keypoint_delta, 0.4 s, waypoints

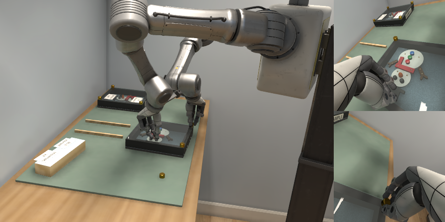R 146 568 1394, 0 100 0, 45 0 90, 8, tips 17 38 134, 26 66 135, 6 61 134, -11 44 64. L -11 565 1238, 25 97 2, 64 -15 -75, 5, tips 17 -40 135, 26 -61 136, 7 -62 135, -11 -43 71. Base. Camera 635, 2 35 94, 100 -6 0

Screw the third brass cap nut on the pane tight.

R497501502495500523508500480t502519493i498490497m500494497r500501496 L500507500508498491494502507t500500500i500499500m501480507r500500500 B500500500
